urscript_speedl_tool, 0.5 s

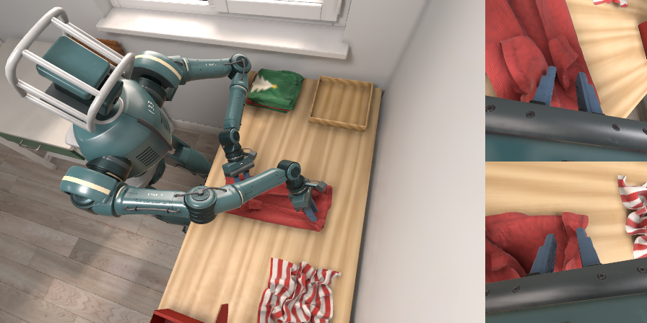R 109 995 254, 39 78 -49, -23 -44 -87, 31. L -131 991 355, 20 64 -74, -71 -43 -56, 30. Base. Camera 1045, -13 89 43, 99 14 0

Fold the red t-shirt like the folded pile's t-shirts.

speedl(in_tool([0.021, 0.048, -0.061, 0.44, 0.10, -0.07]), a=5) # right
rq_move(177) # right
speedl(in_tool([0.054, -0.039, -0.084, 0.19, -0.16, 0.21]), a=5) # left
rq_move(177) # left
set_base([0.000, 0.000, 0.000])
